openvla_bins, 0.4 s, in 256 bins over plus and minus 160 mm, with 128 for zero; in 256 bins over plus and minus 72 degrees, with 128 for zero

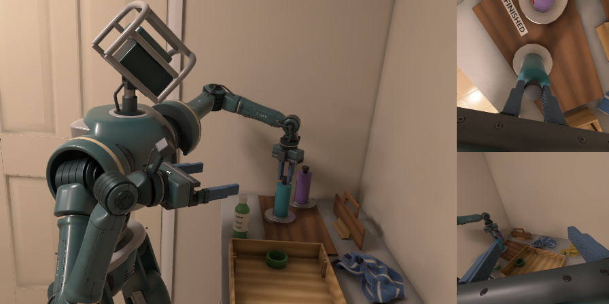R -28 52 901, 78 -8 62, 61 32 -73, 110. L 212 96 1694, -7 94 33, 75 27 -60, 29. Base. Camera 1619, 7 -94 -33

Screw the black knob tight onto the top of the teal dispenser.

128 128 128 128 128 128 255 128 128 128 122 208 156 60 128 128 128
